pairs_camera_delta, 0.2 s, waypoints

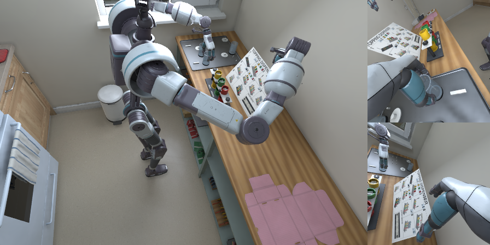R 521 -307 1200, -6 56 82, 34 -77 55, 119, tips 21 -14 152, 30 130 154, 6 130 155. L 186 -532 1692, -7 56 83, -52 -73 45, 51, tips 22 -22 153, 30 -92 155, 6 -93 154. Base. Camera 2012, 7 -56 -83

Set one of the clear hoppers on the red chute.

R: position x=+0 y=+0 z=-1 rotation rx=-0.3 ry=+0.2 rz=+0.3 thumb thumb_x=+0 thumb_y=+0 thumb_z=+0 index index_x=+0 index_y=+0 index_z=+0 | L: position x=+0 y=-3 z=-5 rotation rx=+0.3 ry=+0.2 rz=+0.4 grip=-15 thumb thumb_x=+1 thumb_y=-14 thumb_z=-2 index index_x=+0 index_y=+10 index_z=-2 middle middle_x=+0 middle_y=+5 middle_z=-1 | base forward=+0 left=+0 turn_left=+0.0
